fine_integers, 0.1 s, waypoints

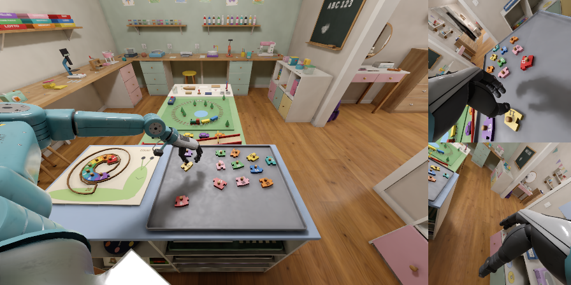R 311 -480 352, 0 0 -100, 100 0 0, 96, tips 15 -12 123, 21 106 124, 4 106 125. L 493 333 70, 1 0 -100, -75 67 -1, 23, tips 15 -28 124, 24 -66 125, 6 -66 125. Base. Head 29 41. Camera 175 42 530, 66 37 -65, 49 -87 0
31101,-48034,35186,22200,22220,3,9600,1504,-1202,12307,2122,10563,12425,404,10632,12533,49278,33342,6965,-12798,28595,-39,2289,1505,-2772,12408,2383,-6572,12533,639,-6552,12522,0,0,0,5141,7098

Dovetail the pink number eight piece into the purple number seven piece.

31028,-48037,35099,22211,22219,-8,9600,1500,-1198,12309,2123,10560,12426,403,10630,12534,53073,28248,6965,-11810,28797,-201,2253,1475,-2842,12414,2384,-6622,12532,637,-6559,12519,-11,50,2,5135,7099
